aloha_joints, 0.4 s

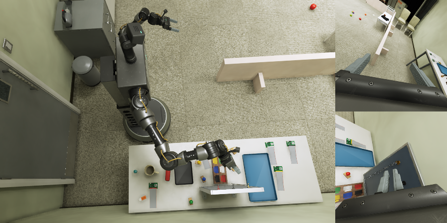R joints 74 71 -57 88 -63 -58 -114, 609 -706 465, 57 -68 -46, -8 -61 79, 12. L joints -24 33 56 135 -66 -18 -92, 396 485 329, 90 -11 -41, 0 -97 26, 110. Torso joints 873. Base. Camera 212 -706 1754, 2 31 -95, 99 -11 -2
[-0.426, 0.584, 0.969, 2.361, -1.156, -0.310, -1.612, 1.00, 1.283, 1.242, -0.999, 1.530, -1.096, -1.019, -1.992, 0.11, 0.873, 0.000, 0.000, 0.000]

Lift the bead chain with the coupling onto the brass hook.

[-0.426, 0.585, 0.968, 2.362, -1.157, -0.311, -1.610, 1.00, 1.312, 1.207, -0.947, 1.623, -1.388, -1.070, -1.750, 0.11, 0.873, 0.000, 0.000, 0.000]
